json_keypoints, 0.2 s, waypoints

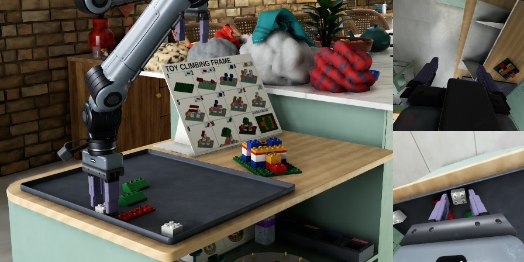R -181 -282 30, 0 0 -100, 8 100 0, 48. L 546 118 326, 0 0 -100, 0 -100 0, 94. Base. Camera -1076 -1389 540, 72 66 -24, 68 -74 0
{"right": {"points": [-181.7, -281.8, 150.2, -184.2, -315.7, 30.2, -178.6, -248.1, 30.2]}, "left": {"points": [545.8, 118.0, 445.8, 545.8, 61.1, 325.8, 545.8, 175.1, 325.8]}, "base": [0.0, 0.0, 0.000]}

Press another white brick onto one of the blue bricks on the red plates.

{"right": {"points": [-180.6, -282.1, 146.1, -183.1, -315.9, 26.1, -177.5, -248.4, 26.1]}, "left": {"points": [545.8, 117.9, 445.8, 545.9, 60.9, 325.8, 545.9, 174.9, 325.8]}, "base": [0.0, -0.1, 0.000]}
